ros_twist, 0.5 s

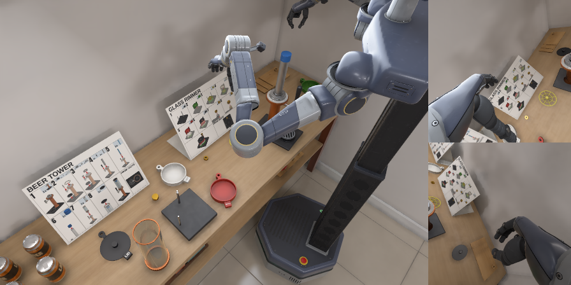R 425 -496 462, 0 0 -100, 94 34 0, 20, tips 15 29 124, 24 65 125, 6 65 125, -10 40 66, -21 39 59. L 503 117 501, 0 0 -100, -77 64 0, 96, tips 15 22 118, 21 -113 120, 4 -113 121, -13 -114 117, -28 -112 97. Base. Camera 84 941 1196, 32 -57 -76, -87 -50 0

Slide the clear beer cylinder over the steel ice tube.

right_twist: {linear: {x: -0.001, y: 0.000, z: 0.000}, angular: {x: 0.00, y: 0.00, z: 0.00}}
right_gripper: {position: 0.020}
right_thumb: {thumb_x: 0.000, thumb_y: 0.000, thumb_z: 0.000}
right_index: {index_x: 0.000, index_y: 0.000, index_z: 0.000}
right_middle: {middle_x: 0.000, middle_y: 0.000, middle_z: 0.000}
right_ring: {ring_x: 0.000, ring_y: 0.000, ring_z: 0.000}
right_little: {little_x: 0.000, little_y: 0.000, little_z: 0.000}
left_twist: {linear: {x: -0.008, y: 0.220, z: -0.066}, angular: {x: 0.00, y: 0.00, z: 0.60}}
left_gripper: {position: 0.096}
left_thumb: {thumb_x: 0.000, thumb_y: -0.002, thumb_z: 0.002}
left_index: {index_x: 0.000, index_y: 0.005, index_z: 0.002}
left_middle: {middle_x: 0.000, middle_y: 0.006, middle_z: 0.002}
left_ring: {ring_x: 0.000, ring_y: 0.004, ring_z: 0.004}
left_little: {little_x: 0.001, little_y: 0.002, little_z: 0.001}
cmd_vel: {linear: {x: 0.000, y: 0.000}, angular: {z: 0.000}}
